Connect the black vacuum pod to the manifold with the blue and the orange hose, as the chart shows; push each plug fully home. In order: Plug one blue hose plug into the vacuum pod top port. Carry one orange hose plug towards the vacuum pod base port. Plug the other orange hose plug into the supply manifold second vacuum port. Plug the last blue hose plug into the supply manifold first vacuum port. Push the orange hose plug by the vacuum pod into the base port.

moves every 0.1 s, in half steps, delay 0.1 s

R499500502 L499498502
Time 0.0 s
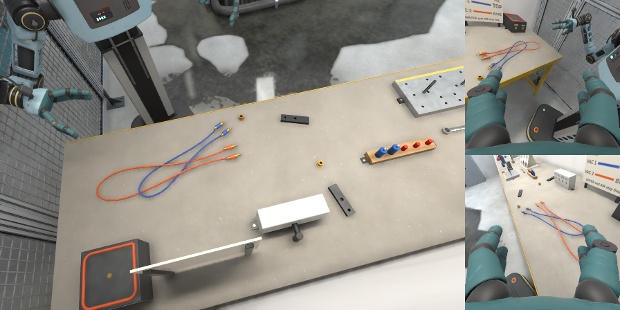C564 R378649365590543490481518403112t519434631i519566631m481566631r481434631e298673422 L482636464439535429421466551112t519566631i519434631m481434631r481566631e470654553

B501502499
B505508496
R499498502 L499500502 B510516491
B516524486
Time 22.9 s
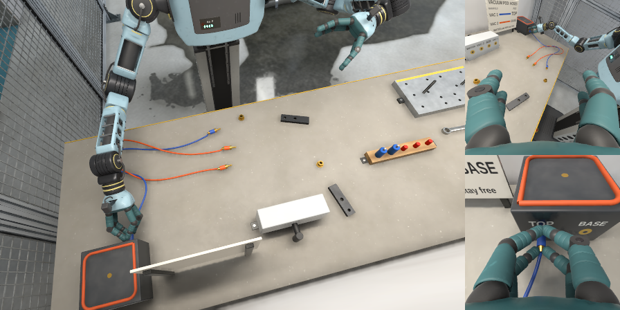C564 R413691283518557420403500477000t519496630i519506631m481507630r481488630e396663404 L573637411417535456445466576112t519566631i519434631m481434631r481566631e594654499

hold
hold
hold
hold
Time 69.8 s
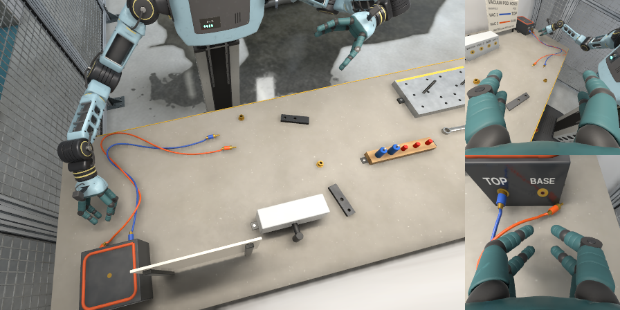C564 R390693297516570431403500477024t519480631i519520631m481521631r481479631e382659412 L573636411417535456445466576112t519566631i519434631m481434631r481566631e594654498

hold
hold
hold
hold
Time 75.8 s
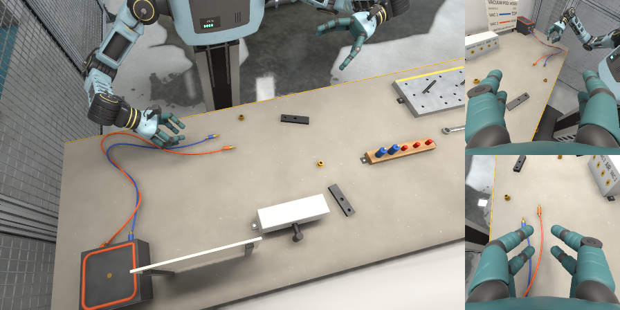C564 R450668356571570506509500400024t519480631i519520631m481521631r481480631e378656416 L573636411417535456445466576112t519566631i519434631m481434631r481566631e594654498

B500502500
B500512500
B501528500
B501542500
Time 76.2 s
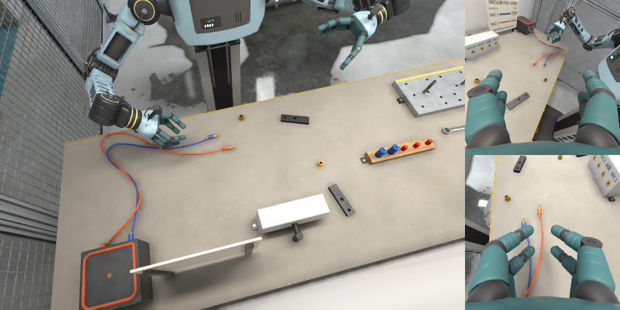C564 R452668356572569507509500400024t519480631i519520631m481521631r481480631e380656416 L574636411418535456445467576112t519566631i519434631m481434631r481566631e596654499

B501550500
B501551500
B502546500
B501534500
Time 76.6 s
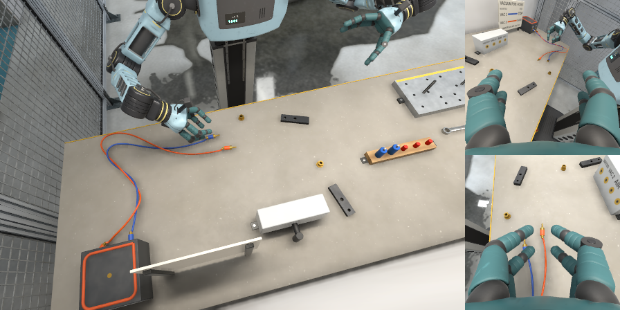C564 R474667361571570506509500400024t519480631i519520631m481521631r481480631e398656420 L597637416417534456445466576112t519566631i519434631m481434631r481566631e614654503

B501518500
hold
hold
hold
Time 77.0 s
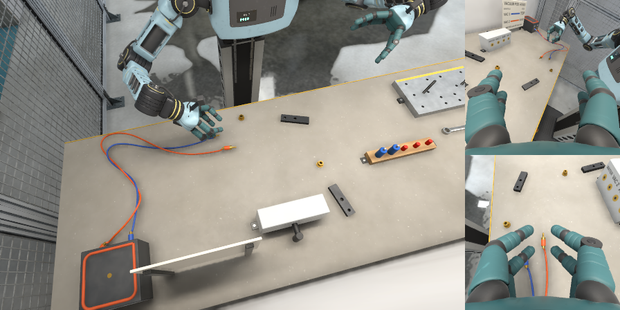C564 R479668362571570507509500400024t519480631i519520631m481521631r481480631e407656422 L602636417417535456445466576112t519566631i519434631m481434631r481566631e623654504

hold
hold
hold
hold
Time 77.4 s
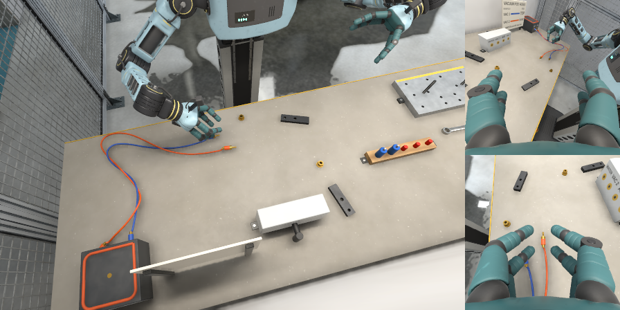C564 R479668362571570506509500400024t519480631i519520631m481521631r481480631e407656422 L602637417417535456445466576112t519566631i519434631m481434631r481566631e623654504

hold
hold
hold
hold
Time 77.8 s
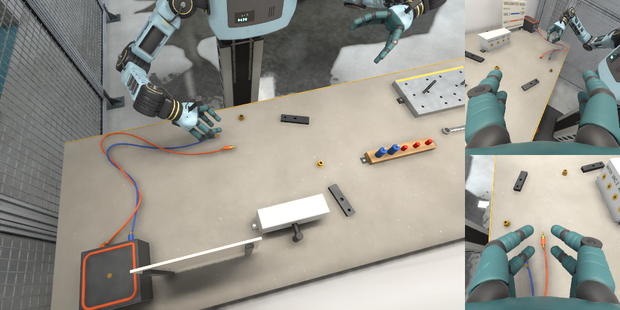C564 R479668362571570507509500400024t519480631i519520631m481521631r481480631e407656422 L602636417417535456445466576112t519566631i519434631m481434631r481566631e623654504

hold
R504520502
R508544502
R516574504
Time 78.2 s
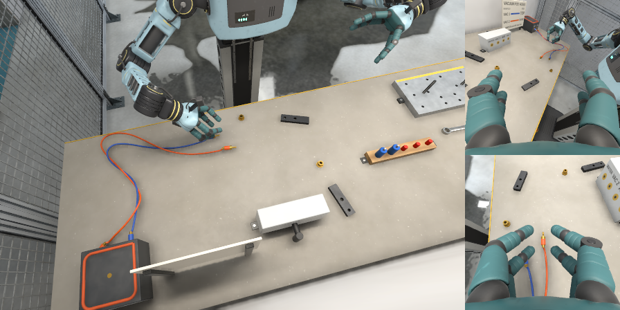C564 R479669362571570506509500400024t519480631i519520631m481521631r481480631e407657422 L602636417417535456445466576112t519566631i519434631m481434631r481566631e623654504

R520594504
R522602505
R520600504
R518584505
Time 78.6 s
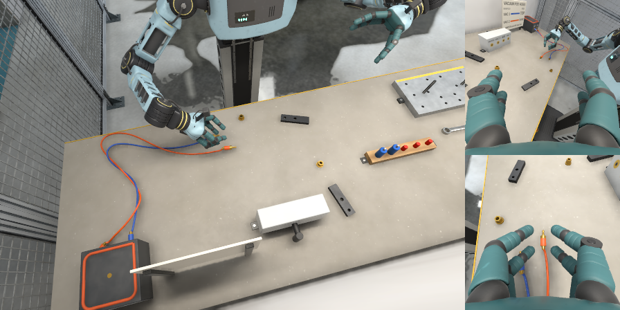C564 R483682362571570507509500400024t519480631i519520631m481521631r481480631e409660424 L602636417417535456445466576112t519566631i519434631m481434631r481566631e623654504

R512566504499502502500
R507542504
hold
hold
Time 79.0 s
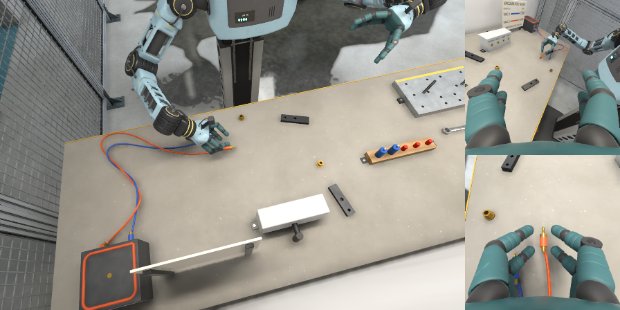C564 R485692362571570506509500400024t519480631i519520631m481521631r481480631e411663426 L602636417417535456445466576112t519566631i519434631m481434631r481566631e623654504

hold
hold
hold
hold
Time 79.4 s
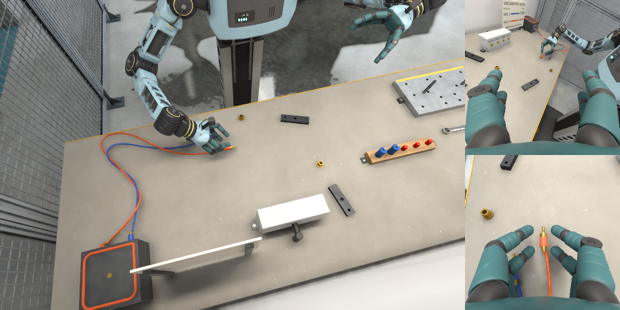C564 R485693362571570506509500400024t519480631i519520631m481521631r481480631e411664427 L602636417417535456445466576112t519566631i519434631m481434631r481566631e623654504

hold
hold
hold
hold
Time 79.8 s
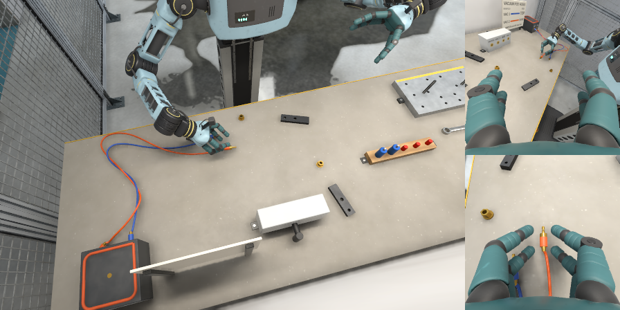C564 R485693362571570506508500400024t519480631i519520631m481521631r481480631e411664427 L602636417417535456445466576112t519566631i519434631m481434631r481566631e623654504

hold
hold
hold
R504512500t500503499i500496499m500496499r500504499
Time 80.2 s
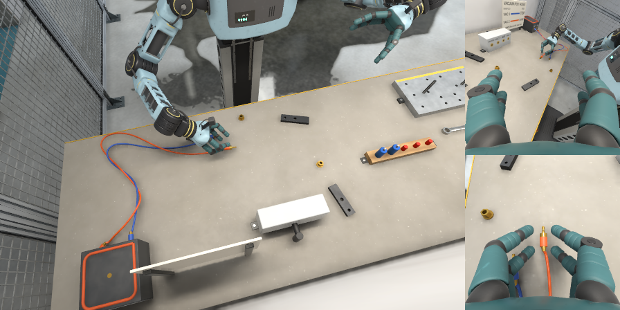C564 R485693362571570506508500400024t519480631i519520631m481521631r481480631e411664427 L602636417417535456445466576112t519566631i519434631m481434631r481566631e623654504

R507524499500498500500t500510497i500486495m500485495r500515495
R509534500t500504499i500495499m500495499r500506499
R506536501498496499500t500510496i500485494m500485494r500516494
R504532502t500497501i500505502m500505502r500495502
